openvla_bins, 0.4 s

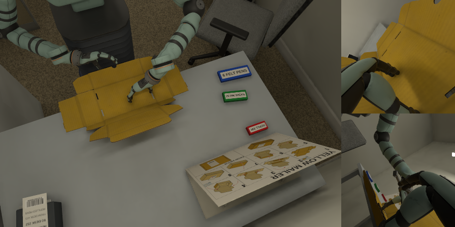R -260 -201 1038, 70 46 54, 71 -34 -62, 81, tips 16 -13 102, 18 89 104, 3 89 105. L -128 -79 1047, -4 46 89, 91 -36 22, 79, tips 13 6 103, 17 -82 106, 4 -90 105. Base. Camera 1760, 6 -37 -93

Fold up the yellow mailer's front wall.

138 141 107 160 81 133 255 126 130 128 128 128 128 128 128 128 128 128 128 128 128 128 245 128 128 128 129 127 127 128 128 128 128 128 128
